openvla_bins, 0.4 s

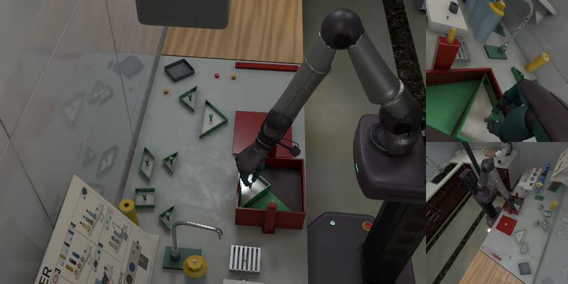R 120 124 1553, 0 65 76, -80 46 -39, 3, tips 15 34 125, 16 60 125, 7 45 62, -10 42 56, -22 42 51. Base. Camera 1363, 0 -65 -76

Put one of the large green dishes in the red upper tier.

128 131 131 128 128 128 0 128 128 128 128 128 128 128 128 128 128 128 128 128 128 128 128 128 128
